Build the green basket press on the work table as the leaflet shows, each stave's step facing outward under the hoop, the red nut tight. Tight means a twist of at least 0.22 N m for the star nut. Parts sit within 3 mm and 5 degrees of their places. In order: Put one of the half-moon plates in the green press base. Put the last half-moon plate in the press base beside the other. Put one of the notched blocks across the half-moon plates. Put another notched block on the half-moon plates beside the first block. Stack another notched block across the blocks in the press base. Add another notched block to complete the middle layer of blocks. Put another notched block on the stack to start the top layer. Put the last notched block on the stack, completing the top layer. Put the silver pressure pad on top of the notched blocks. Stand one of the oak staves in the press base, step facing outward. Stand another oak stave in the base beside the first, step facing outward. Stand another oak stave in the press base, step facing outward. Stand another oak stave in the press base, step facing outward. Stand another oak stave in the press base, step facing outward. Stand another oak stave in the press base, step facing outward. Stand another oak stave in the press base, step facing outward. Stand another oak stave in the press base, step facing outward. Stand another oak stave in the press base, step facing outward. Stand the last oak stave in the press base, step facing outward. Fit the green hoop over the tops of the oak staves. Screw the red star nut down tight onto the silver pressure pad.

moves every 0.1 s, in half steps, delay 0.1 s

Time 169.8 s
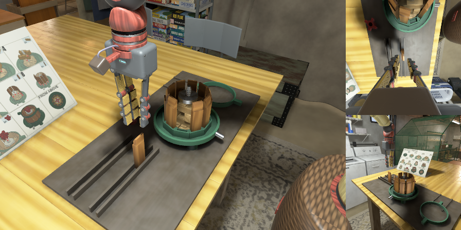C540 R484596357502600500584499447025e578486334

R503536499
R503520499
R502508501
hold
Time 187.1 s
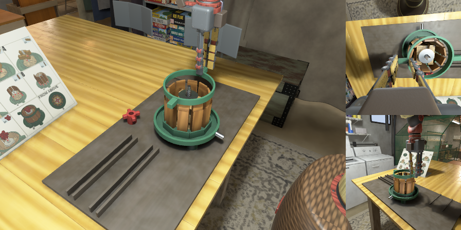C540 R528590412505600506445508417035e598482344

R503518499
R503516499
R503510499
hold
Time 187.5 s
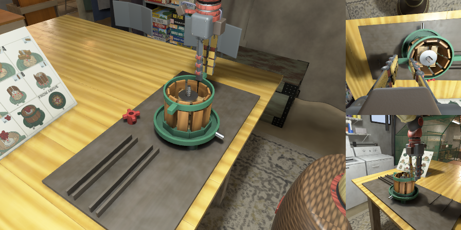C540 R528595412505600506446508416035e597484345

R504500500497500501500
hold
hold
hold
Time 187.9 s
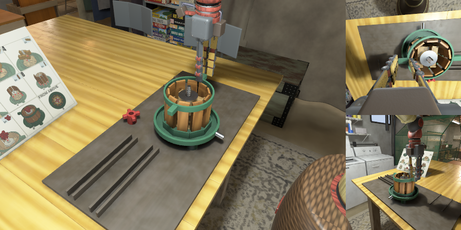C540 R528596412505600506446507416035e597484345

hold
R503502499500500500513
hold
hold
R504500501
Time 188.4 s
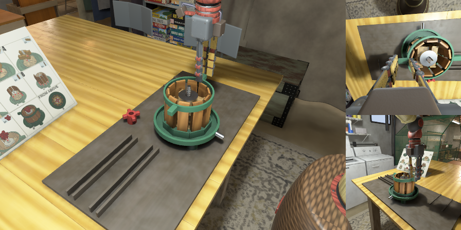C540 R528596412505600506446507416035e597484345

hold
hold
hold
hold
R503502499
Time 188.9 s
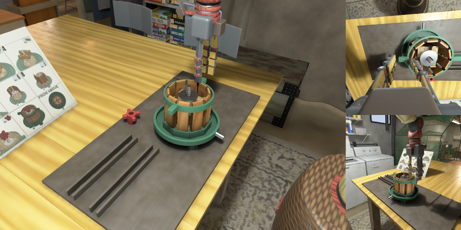C540 R528595412505600506446507416048e597485345

R503500499500500500515
R502488501
R500476500499496502500
R488466497497484501500
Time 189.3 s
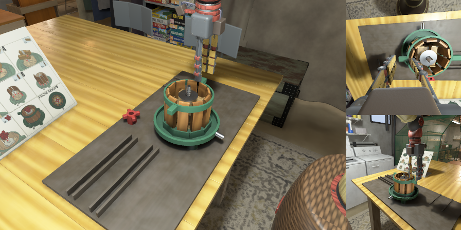C540 R528594412505600506446507416048e597485345

R470462494497470501500
R441474492499446502500
R419492487497426501500
R405500486497414503500
